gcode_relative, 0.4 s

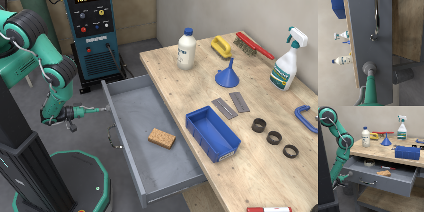R 250 -272 66, 69 -69 -21, -15 15 -98, 0. Camera -432 -815 967, 63 28 -72, 41 -91 1

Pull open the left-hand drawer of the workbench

G91 G1 X2.0 Y-0.5 Z-0.7 A0.1 B0.1 C0.1 S40.0
